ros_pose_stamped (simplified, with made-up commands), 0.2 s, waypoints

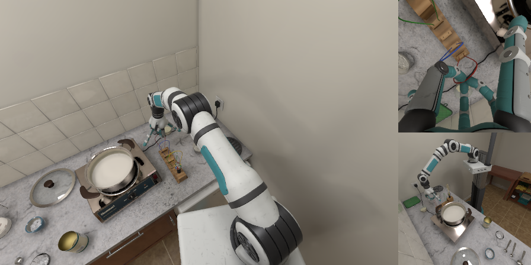R 683 285 176, -8 11 -99, 91 41 -3, 3, tips 0 -9 133, 107 -34 135, 6 7 134, -7 7 133, -110 -36 132. Base. Camera 19 175 1001, 61 -11 -79, -18 -98 0
pose: {position: {x: 0.6826, y: 0.2854, z: 0.1760}, orientation: {x: -0.543, y: -0.837, z: -0.024, w: 0.062}}
gripper: {position: 0.0026}
thumb: {thumb_x: 0.0000, thumb_y: -0.0089, thumb_z: 0.1327}
index: {index_x: 0.1069, index_y: -0.0343, index_z: 0.1346}
middle: {middle_x: 0.0065, middle_y: 0.0066, middle_z: 0.1338}
ring: {ring_x: -0.0065, ring_y: 0.0072, ring_z: 0.1333}
little: {little_x: -0.1099, little_y: -0.0358, little_z: 0.1320}
base: {forward: 0.0000, left: 0.0000, turn_left: 0.000}

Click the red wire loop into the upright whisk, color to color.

pose: {position: {x: 0.6821, y: 0.2855, z: 0.2131}, orientation: {x: -0.513, y: -0.856, z: -0.021, w: 0.063}}
gripper: {position: 0.0000}
thumb: {thumb_x: 0.0000, thumb_y: -0.0079, thumb_z: 0.1319}
index: {index_x: 0.1103, index_y: -0.0357, index_z: 0.1311}
middle: {middle_x: 0.0045, middle_y: 0.0060, middle_z: 0.1321}
ring: {ring_x: -0.0041, ring_y: 0.0055, ring_z: 0.1324}
little: {little_x: -0.1098, little_y: -0.0359, little_z: 0.1321}
base: {forward: 0.0000, left: -0.0001, turn_left: 0.000}
